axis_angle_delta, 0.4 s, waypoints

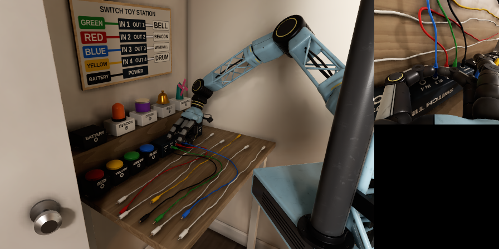R 694 327 38, -37 39 -84, -59 60 54, 3, tips 0 -16 160, 30 94 176, 0 11 160, -30 95 177. Base. Camera -346 504 528, 92 -17 -35, -18 -98 0

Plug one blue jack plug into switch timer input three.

position: 0.9 0.9 0.0; gripper: 0.0; thumb: 0.0 2.5 -2.1; index: 0.0 0.0 0.0; middle: 0.0 -3.6 -3.0; ring: 0.0 0.0 0.0
base: 0.0 0.0 0.0
